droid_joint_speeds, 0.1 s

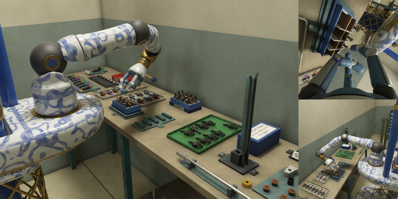R joints 6 78 55 65 -31 100 -137, 433 185 95, -72 -7 -69, -69 -1 73, 23, tips 0 28 100, 13 8 147, -13 7 147. Torso joints 523. Base. Camera -178 -898 539, 53 77 -37, 81 -58 -4

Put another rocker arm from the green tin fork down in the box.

[0.24, -0.37, -0.21, 0.31, -0.25, -0.32, 0.65, 0.84, 0.000, 0.000, 0.000, 0.000, 0.000, 0.000, 0.000, 0.000, 0.000, 0.005, 0.000, 0.000, 0.00]
